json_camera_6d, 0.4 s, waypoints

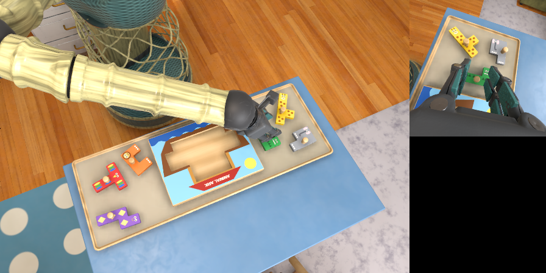R 175 -27 861, 47 13 87, 39 86 -34, 40. Camera 1694, 4 -39 -92
{"arm": {"position": [0.175, -0.027, 0.861], "rotation": [0.789, -0.501, -0.357, 0.391, 0.856, -0.337], "gripper": 0.040}}

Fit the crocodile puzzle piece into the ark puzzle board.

{"arm": {"position": [0.184, -0.015, 0.884], "rotation": [0.780, -0.514, -0.358, 0.400, 0.849, -0.346], "gripper": 0.040}}
